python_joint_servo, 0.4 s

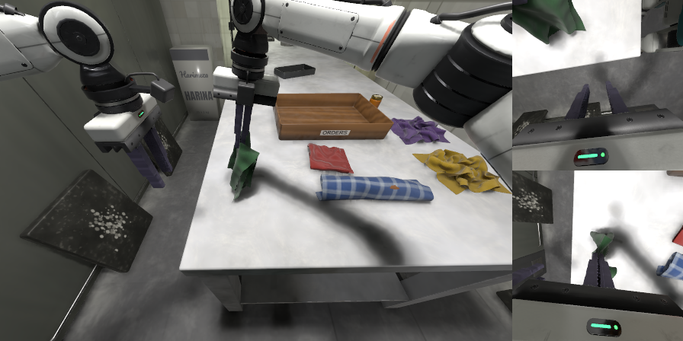R joints 107 3 -93 59 111 -90 57, 525 42 161, 0 15 -99, 0 -99 -15, 2. L joints 113 49 -97 107 107 -95 -32, 427 220 139, 0 0 -100, -100 0 0, 40. Torso joints 397. Base. Head 0 45. Camera 151 0 428, 71 0 -71, 0 -100 0
right.servo_j([1.874, 0.046, -1.617, 1.024, 1.936, -1.573, 0.990])
right.gripper.move(0.002)
left.servo_j([1.968, 0.858, -1.692, 1.869, 1.869, -1.664, -0.556])
left.gripper.move(0.040)
torso.move(0.397)
base.move(0.000, 0.000, 0.000)
head.move(-0.001, 0.784)

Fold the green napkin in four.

right.servo_j([1.840, -0.014, -1.560, 0.834, 1.948, -1.542, 0.878])
right.gripper.move(0.000)
head.move(-0.003, 0.783)
